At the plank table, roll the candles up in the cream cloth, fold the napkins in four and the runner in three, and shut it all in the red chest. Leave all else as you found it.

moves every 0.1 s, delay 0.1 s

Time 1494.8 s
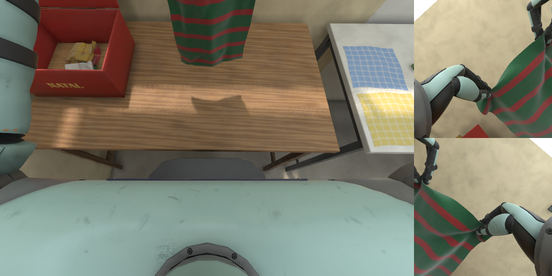C571 R522464365480585550492448585000t511535605i518541605m503540606e577494303 L482464365520584550491552415000t512467605i518459605m505458605e456509313 E500569

R485498501504504499500 L486499504504502500500
R478499502506505498500 L479499507505502501500
R473499502507506498500 L474499509506503501500
R472498502507507498500 L473499509507503500500
R473498502507507498500 L474499509507503501500
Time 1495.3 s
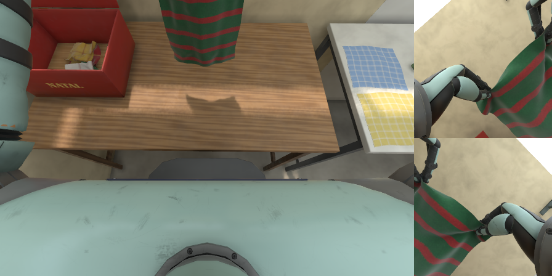C571 R511463367489579560499440580000t511535605i518541605m503540606e569493304 L471463370521579557487560422000t512467605i518459605m505458605e447514316 E500569

R475498502507506498500 L476498509507503501500
R477498501506506498500 L478498508506503501500
R482499501505505498500 L483499506505502501500
R487499500504503499500 L488499504503501500500
L495498501502501500500
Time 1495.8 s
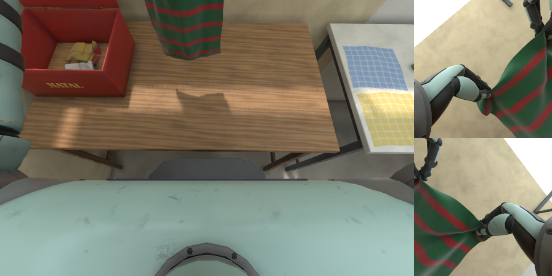C571 R500463369498573568504432573000t510535605i518541605m502540606e558491304 L460463375523573564482568429000t512467605i518459605m505458605e440518318 E500569

hold
hold
R502498498
hold
hold
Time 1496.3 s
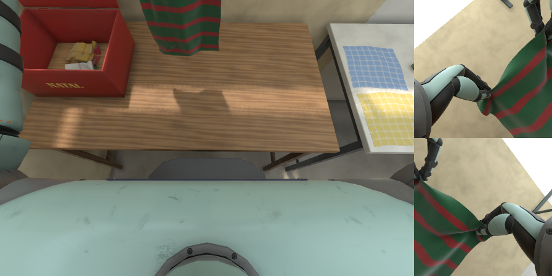C571 R500463369498573568504432573000t510535605i518541605m502540606e557491304 L460463375523573564482568429000t512467605i518459605m505458605e439518318 E500569

hold
E500498
E505482
E512453
E520420
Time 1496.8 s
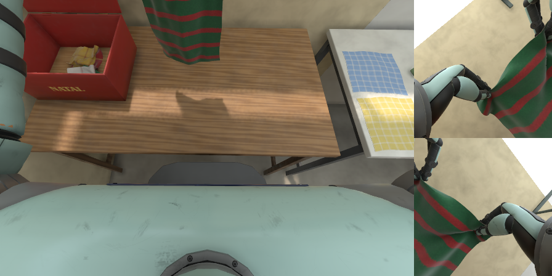C567 R502464368499573568505432573000t510535605i518541605m502540606e558492301 L463464375524573564480568430000t512467605i518459605m505458605e440519317 E501564

E525399
E526396
E522413
E514445
hold
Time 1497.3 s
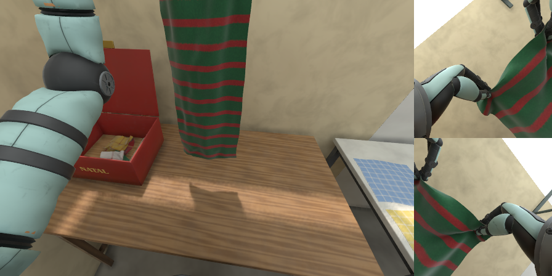C539 R518473359507573568514432572000t510535605i518541605m502540606e566501286 L480473371532573560472568432000t512467605i518459605m505458605e451527316 E508536

hold
hold
hold
hold
hold
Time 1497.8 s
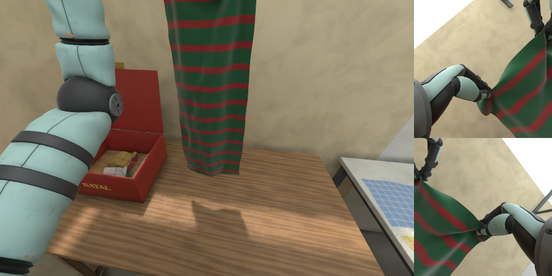C537 R519473358508573568515432572000t510535605i518541605m502540606e566502285 L481473370532573560472568433000t512467605i518459605m505458605e451528316 E509534

hold
hold
hold
hold
hold
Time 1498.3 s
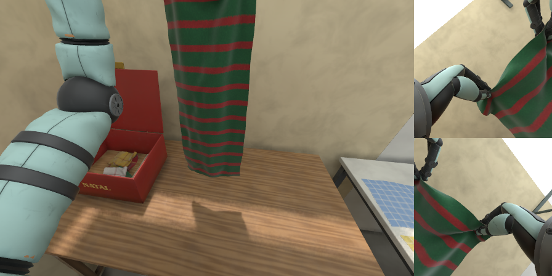C537 R519473358508573568515432572000t510535605i518541605m502540606e566502285 L481473370532573560472568433000t512467605i518459605m505458605e451528316 E509534

hold
hold
hold
hold
hold
